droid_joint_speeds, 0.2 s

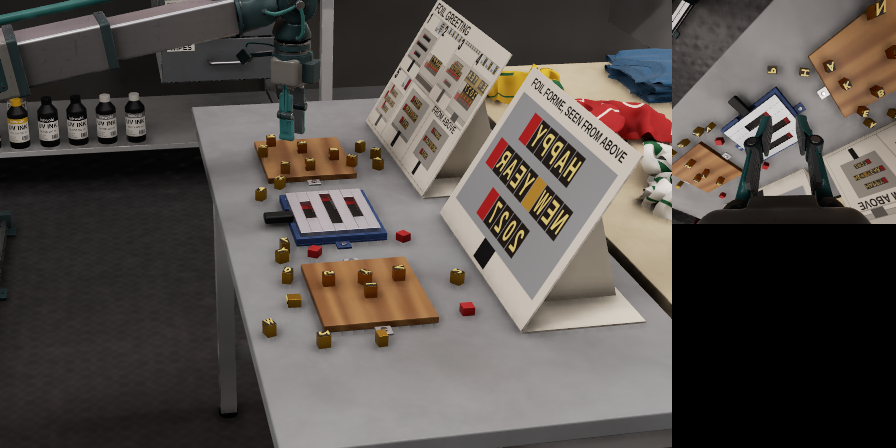R joints -7 99 124 189 0 -99 43, 808 92 138, 0 -1 -100, 59 81 -1, 30. Torso joints 561. Base. Camera 482 -1742 808, 20 89 -42, 98 -21 2

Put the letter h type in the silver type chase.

[-0.22, -0.21, -0.014, -0.017, 0.00, 0.20, 0.50, 0.69, 0.000, 0.000, 0.000, 0.00]
